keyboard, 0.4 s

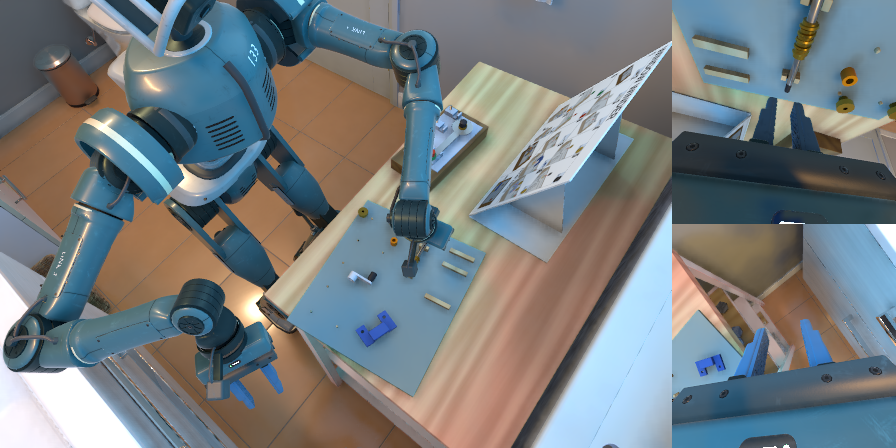R -208 734 126, 23 89 -39, -90 4 -44, 41. L 100 835 460, 22 91 36, -85 0 53, 19. Base. Camera 894, -10 86 51, 99 12 0

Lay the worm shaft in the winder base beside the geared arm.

L> f20 w1
